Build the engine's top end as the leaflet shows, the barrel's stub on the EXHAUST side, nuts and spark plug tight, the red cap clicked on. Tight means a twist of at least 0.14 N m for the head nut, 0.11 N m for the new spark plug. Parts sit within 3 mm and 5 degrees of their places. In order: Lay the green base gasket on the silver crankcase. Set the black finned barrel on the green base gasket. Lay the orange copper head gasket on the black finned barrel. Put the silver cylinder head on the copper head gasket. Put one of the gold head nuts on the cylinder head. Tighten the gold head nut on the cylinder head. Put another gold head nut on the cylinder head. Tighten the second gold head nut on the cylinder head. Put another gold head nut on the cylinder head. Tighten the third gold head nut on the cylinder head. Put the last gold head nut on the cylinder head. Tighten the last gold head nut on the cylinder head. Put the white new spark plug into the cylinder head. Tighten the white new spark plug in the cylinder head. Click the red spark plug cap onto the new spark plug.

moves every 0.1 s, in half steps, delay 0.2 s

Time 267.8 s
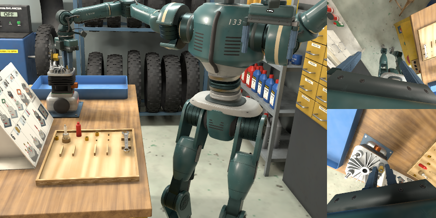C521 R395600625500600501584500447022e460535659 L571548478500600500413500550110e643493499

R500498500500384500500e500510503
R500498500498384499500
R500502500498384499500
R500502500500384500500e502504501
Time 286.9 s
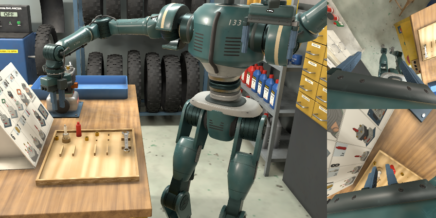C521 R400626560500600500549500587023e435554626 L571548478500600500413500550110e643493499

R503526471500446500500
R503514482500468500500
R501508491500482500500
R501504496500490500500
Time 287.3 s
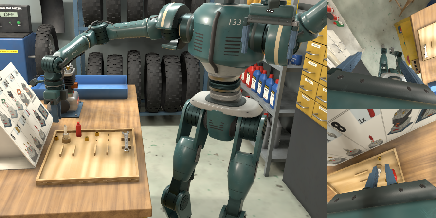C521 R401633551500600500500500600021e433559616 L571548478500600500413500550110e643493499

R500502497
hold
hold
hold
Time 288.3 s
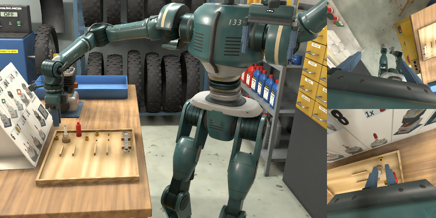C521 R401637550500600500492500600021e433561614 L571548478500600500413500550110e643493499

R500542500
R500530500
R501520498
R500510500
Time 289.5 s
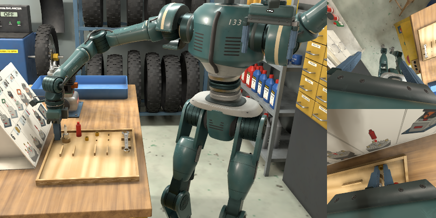C521 R401651550500600500490500599013e433567610 L571548478500600500413500550110e643493499

R500476500
R499448504
R494424515500502500500
R491412530500504500500
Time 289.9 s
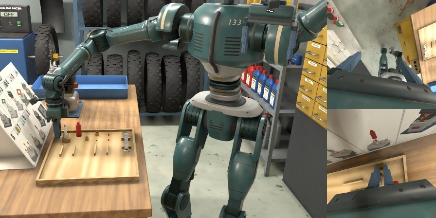C521 R401648550500600500490500599012e433566611 L571548478500600501413500550110e643493499

R484412555498506499500
R479422575500508500500
R474428589501508498500
R473432594501508498500
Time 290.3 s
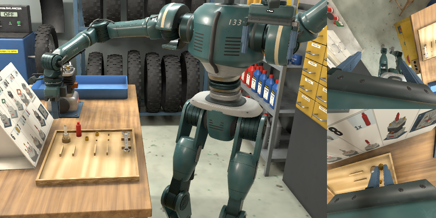C521 R398630559500600500493500600012e434557620 L571548478500600501413500550110e643493499

R471436597500510500500
R471436597500510500500
R471436597501510498500
R472436595503510500500e529476545
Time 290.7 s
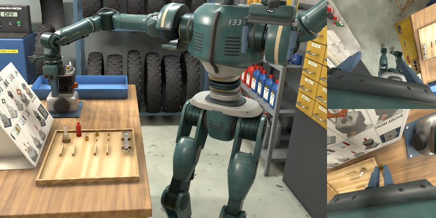C521 R392615580500600500500500600012e439547635 L571548478500600501413500550110e643493499

R471434597502510501500e529484542
R473436598500510500500e526484536
R470444601501510498500e523480526
R468454605503510500500e516486519
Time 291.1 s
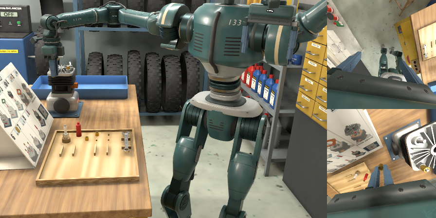C521 R387600601500600500508500600012e445541645 L571548478500600500413500550110e643493499

R467464606502510501500
R469474607502510501500
R472486595502510501500
R478494577502508501500
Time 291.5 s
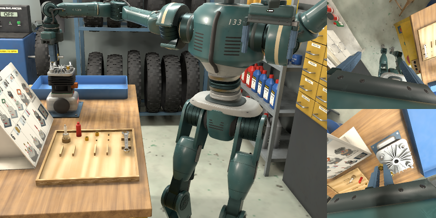C521 R381591621501600500515499599012e450538650 L571548478500600500413500550110e643493499

R485500553
R490502532500502500500
R494502515500502500500
R497502508
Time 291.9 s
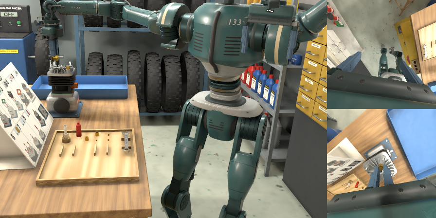C521 R376589639500600501520499598012e450537651 L571548478500600500413500550110e643493499

R498502503
hold
R500500500
hold
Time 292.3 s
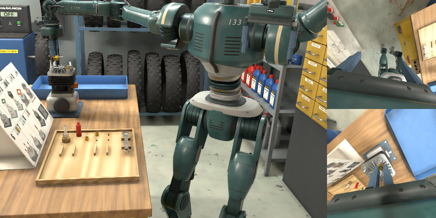C521 R376590641500600501521499598012e450538650 L571548478500600500413500550110e643493499

hold
R500502500
R503506500
R503510500
R503510500
R503510500
R503510500
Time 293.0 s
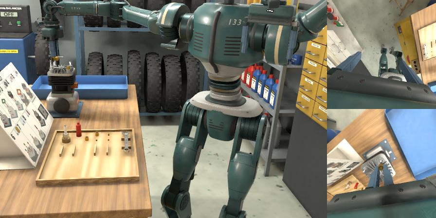C521 R376591641500600501521499598012e450538650 L571548478500600500413500550110e643493499

R500510500
R500510500
R500510500
R500510500
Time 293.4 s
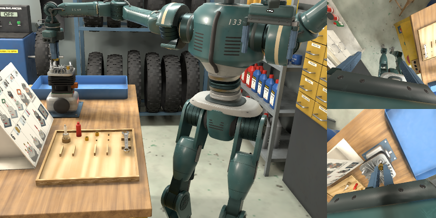C521 R376593641500600501521499598012e450538651 L571548478500600500413500550110e643493499

R500510500
R500510500
R500510500
R500512500
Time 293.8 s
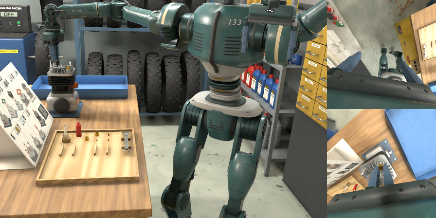C521 R376595641500600501521499598012e450538651 L571548478500600500413500550110e643493499

R500512500
R500510500
R500510500
R500510500
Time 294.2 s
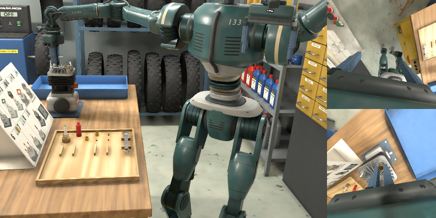C521 R376598641500600501521499598012e450538651 L571548478500600500413500550110e643493499

R500500500
hold
hold
hold
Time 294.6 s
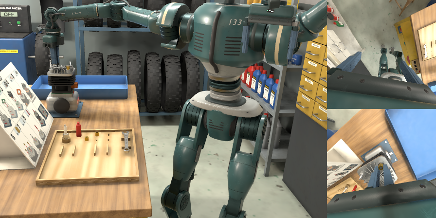C521 R376599641500600501521499598012e450538651 L571548478500600500413500550110e643493499

hold
hold
R500500497500546500500
R499500494500594500500
R499500494501610498500
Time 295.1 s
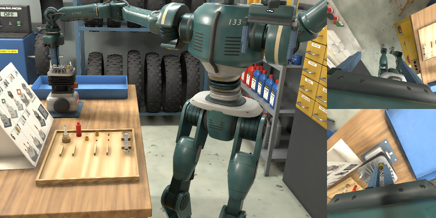C521 R376599641500600501521499598012e450538651 L571548478500600500413500550110e643493499

R498500496501612498500
R498500496500612500500e497504498
R497500498502612501500
R496500499501612498500
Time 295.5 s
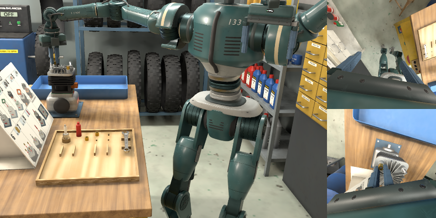C521 R375599640500600501588499548012e449537650 L571548478500600500413500550110e643493499

R496500499500612500500
R496500502502612501500
R496500502503612500500
R498500503501614498500e498504496
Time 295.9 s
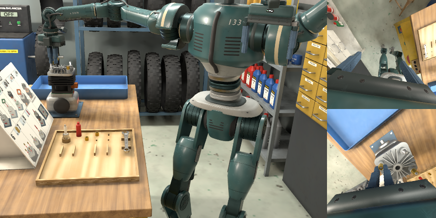C521 R374599640500600501594500467012e448538648 L571548478500600500413500550110e643493499

R498500503500614500500
R499500504502612501500
R501500506503612500500
R501502506501612498500
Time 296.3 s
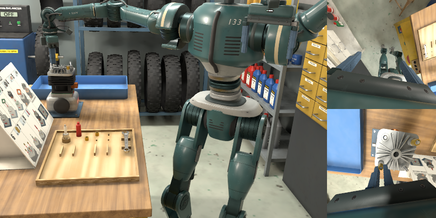C521 R373599641500600501537501407012e447538648 L571548478500600500413500550110e643493499

R504502505501612498500e502502501
R504502505503612500500
R505502503501610498500
R505502503501612498500
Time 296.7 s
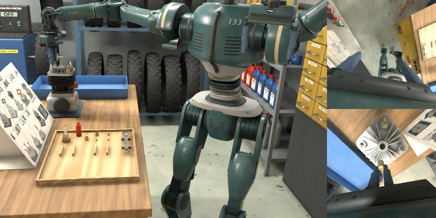C521 R373599642500600501456501410012e447537647 L571548478500600500413500550110e643493499

R508502503501612498500
R506502502503612500500
R507502500501612498500e507496505
R508502499501612498500
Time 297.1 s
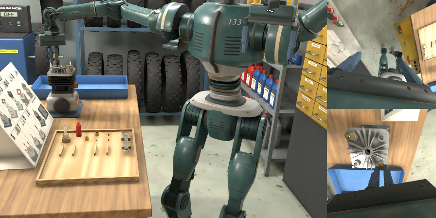C521 R374599643500600501404500473012e448535648 L571548478500600500413500550110e643493499

R508502499501612498500
R507502497501612498500
R505502496501602498510
R504502498500542500500e502502504
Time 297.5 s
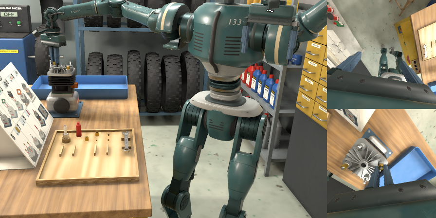C521 R375599642500600501416500554012e449534649 L571548478500600500413500550110e643493499

R502502501500474500500
R496500502500424500500
R493500503500396500500
R494500501498386499500
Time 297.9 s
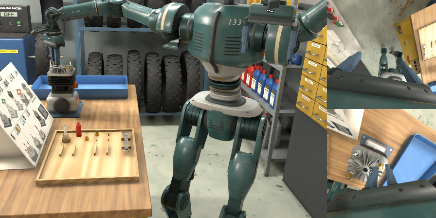C521 R376599642500600501424499565022e450533649 L571548478500600500413500550110e643493499

R496500499498384499500
R494500498500382500500
R494500498500384500500e498514499
R497500498500384500500
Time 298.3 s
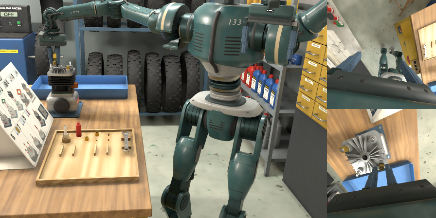C521 R375599642501600501401501486022e449535648 L571548478500600500413500550110e643493499

R498500496500384500500
R500500497500382500500
R501500496498382499500
R501500496498384499500
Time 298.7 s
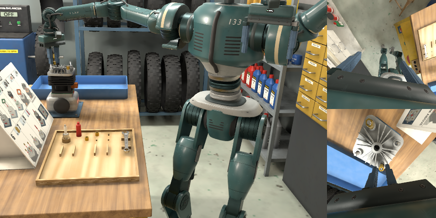C521 R374599642501600501447501415022e448537648 L571548478500600500413500550110e643493499

R500500497499384502500
R501500498499382502500e501508506
R501500498498382499500
R502500497498384499500
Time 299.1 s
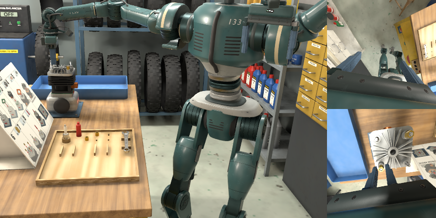C521 R374599641500600501532501405022e448536648 L571548478500600500413500550110e643493499

R503500500500384500500
R503500502500384500500
R502500501498384499500
R500500500498382499500
